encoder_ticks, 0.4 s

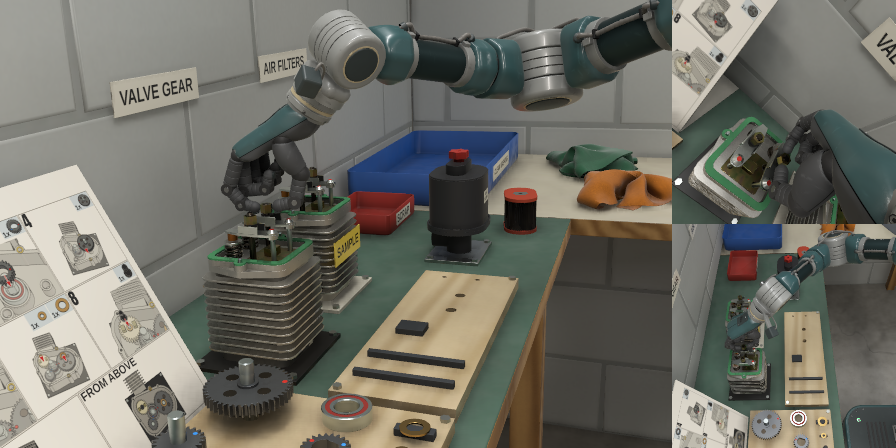R joints 65 35 -67 98 43 -76 50, 615 -56 995, 0 1 -100, 99 16 0, 7, tips 18 31 106, 19 62 108, 7 45 71, -10 41 64, -21 40 58. Torso joints 755. Base. Camera 176 746 1240, 38 -88 -28, -92 -39 -5
2786,2441,1286,3166,2534,1187,2615,7,18,31,106,19,62,108,7,45,71,-10,41,64,-21,40,58,755,0,0,2048

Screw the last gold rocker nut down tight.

2786,2441,1286,3165,2534,1187,2615,1,8,36,106,28,56,107,7,45,70,-10,41,64,-22,40,58,755,0,0,2048
